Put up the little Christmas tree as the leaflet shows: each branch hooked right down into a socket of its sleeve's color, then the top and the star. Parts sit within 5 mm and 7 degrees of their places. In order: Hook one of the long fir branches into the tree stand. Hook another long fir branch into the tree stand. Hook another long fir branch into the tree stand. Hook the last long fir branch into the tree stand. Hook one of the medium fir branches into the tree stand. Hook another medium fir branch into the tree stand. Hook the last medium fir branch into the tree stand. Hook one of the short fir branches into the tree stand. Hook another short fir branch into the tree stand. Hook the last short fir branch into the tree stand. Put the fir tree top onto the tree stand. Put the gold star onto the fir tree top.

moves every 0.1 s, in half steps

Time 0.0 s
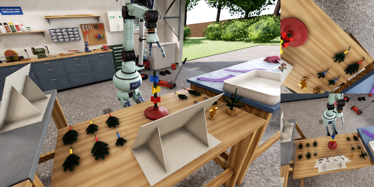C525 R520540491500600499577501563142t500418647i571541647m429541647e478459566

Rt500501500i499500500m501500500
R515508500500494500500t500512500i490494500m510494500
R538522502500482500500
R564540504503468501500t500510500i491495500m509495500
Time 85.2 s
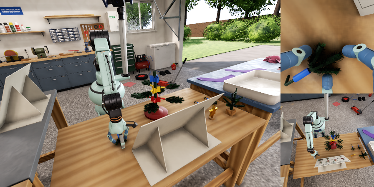C525 R462630373498600502441501419053t500465647i530517647m470517647e446505431

R500438500
R504408500
R512388504500500500500
R530384511497500499500
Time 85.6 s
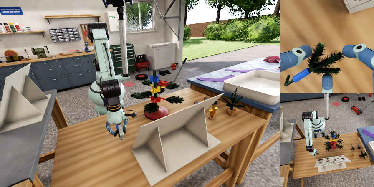C525 R464611373499600501441500419053t500465647i530517647m470517647e444494438

R550388517
R565392521497498499500
R572400523497498497500
R578406527495500498500
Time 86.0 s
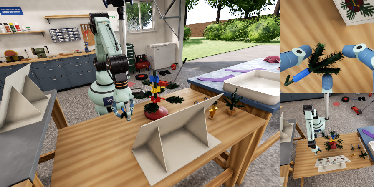C525 R477587378500600498441498419053t500465647i530517647m470517647e446482449

R583410529495500498500
R587416534494498496500
R590422537494498496500
R596430545491498495500
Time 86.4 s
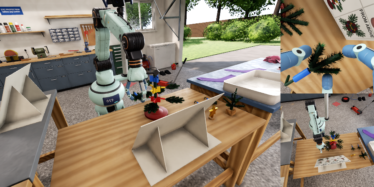C525 R496568386502600493442495419053t500465647i530517647m470517647e449476459

R597440549491498495500
R599446553491498495500
R599452557490498496500
R597458564489498494500
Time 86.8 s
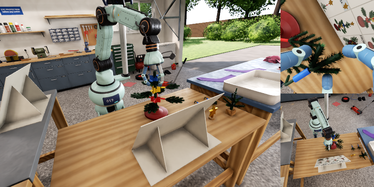C525 R517556398506599485443491418053t500465647i530517647m470517647e453474467

R590466567489498494500
R558484563491498495500
R524498555
R505502533499500498500
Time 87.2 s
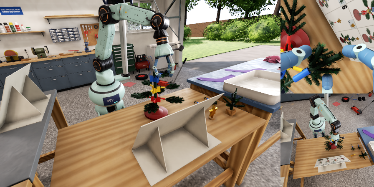C525 R531551411509597479443488419053t500465647i530517647m470517647e455471473

hold
hold
hold
R496502506
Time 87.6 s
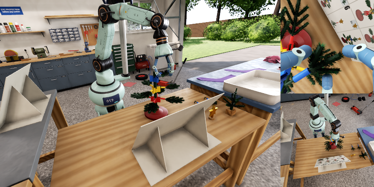C525 R531552413510597479443488419053t500465647i530517647m470517647e455471474

R492502512
R492504516
R492506518
R493508516
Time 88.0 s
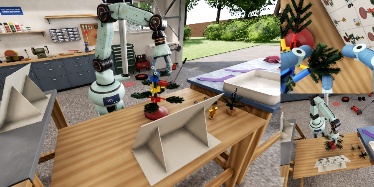C525 R529553416510597479443488419053t500465647i530517647m470517647e453469476

R496510510
R498512505
R500512500i489495497m509494497
R500512500
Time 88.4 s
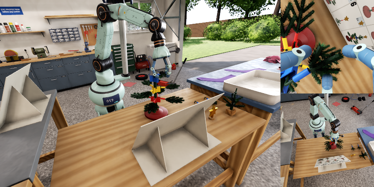C525 R528555417510597479443488419053t500465647i530517647m470517647e452469476

R500512500
hold
hold
hold
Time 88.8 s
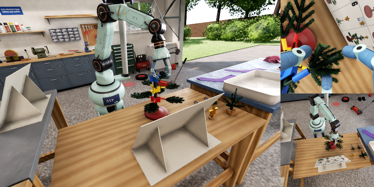C525 R528556417510597479443488419053t500465647i529518647m469517647e453469476

R498512501
R498522501
R500526500505500502500i490493497m511495497
R502524499508500503500
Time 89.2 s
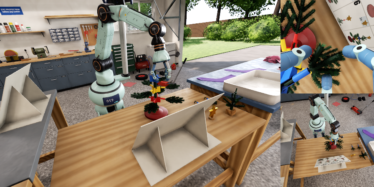C525 R528560417509598481443489418053t500465646i530518647m469517647e454470475

R502514499
R500504500502500499500
hold
hold
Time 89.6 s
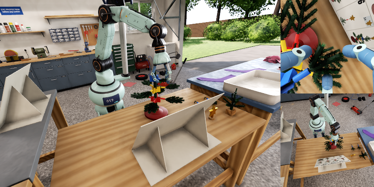C525 R528562417509598483443491418053t500466646i530517647m470518647e455471474

R500502500t500506498i492495497m508495498
Rt500502499i497498499m503498499
Rt500499500i501501500m499501500
R500496500t500497500i503502500m497502500
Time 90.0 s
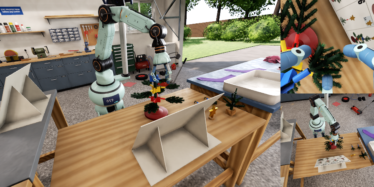C525 R528562417509598483443491418056t500464646i531518647m469518647e455471474

R500480500t500495500i504502500m495503500
R500460500t500490500i508505500m492505500
R501442497t500493500i506503500m494503500
R505434491503500501500
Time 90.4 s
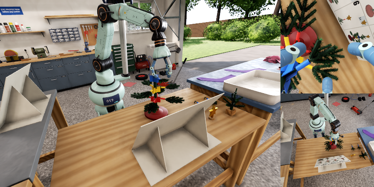C525 R528554417509598483443491418071t500456646i537522647m463522647e453470475

R514440477503498503500m499500500
R524454462506498504500
R523466461506498504500
R519476467505498502500
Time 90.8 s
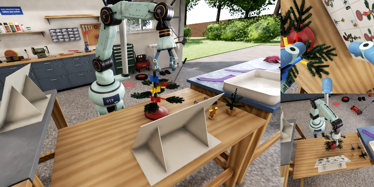C525 R533543410506599487445493417073t500456646i539522647m462522647e458474471

R510486483
hold
hold
hold
hold
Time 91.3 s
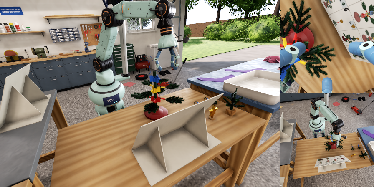C525 R534542409506599488445493417073t500456646i539522647m462522647e460476469

B500502500
B500506500
B500510500
B500513500
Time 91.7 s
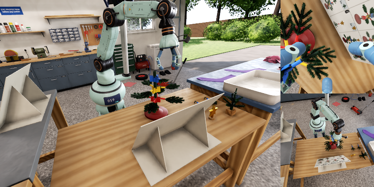C525 R536542410506599488445493417073t500456646i539522647m462522647e462476470

B500517500
R499500498 B500520500
B500523500
B500526500
